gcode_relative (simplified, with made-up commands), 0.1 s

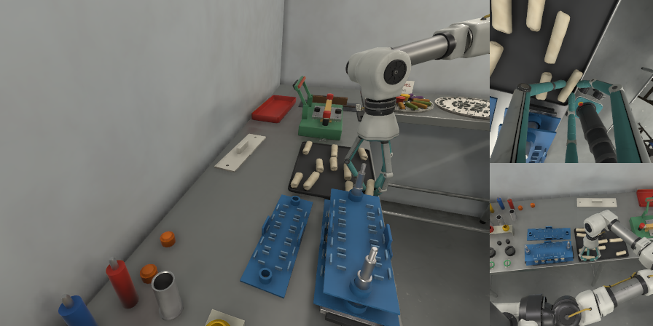R 399 -340 21, -15 1 -99, -99 5 15, 24, tips 0 -20 199, 16 10 199, -15 9 199. Base. Camera 488 263 414, 35 -78 -52, -92 -40 -2

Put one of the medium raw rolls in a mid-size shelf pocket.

G91 G1 X0.0 Y0.0 Z4.8 A0.0 B0.0 C0.0 S7.8
M100 (thumb) 0.0 0.2 -1.1
